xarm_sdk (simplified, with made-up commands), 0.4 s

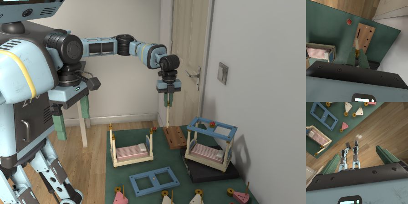R 362 -203 1160, 0 -1 -100, 0 -100 1, 110. L 528 339 989, 0 0 -100, 90 43 1, 12. Base. Camera 707 -703 1496, -22 88 -43, 97 24 1
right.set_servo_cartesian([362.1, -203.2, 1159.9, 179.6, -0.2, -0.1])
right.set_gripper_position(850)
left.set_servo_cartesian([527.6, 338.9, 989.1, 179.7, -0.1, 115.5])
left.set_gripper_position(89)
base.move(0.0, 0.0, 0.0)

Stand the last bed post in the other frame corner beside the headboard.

right.set_servo_cartesian([362.3, -203.0, 1159.7, 179.6, -0.2, -0.1])
left.set_servo_cartesian([478.1, 251.2, 996.4, 180.0, -0.2, 119.2])
left.set_gripper_position(51)
base.move(-0.1, -0.1, 0.0)
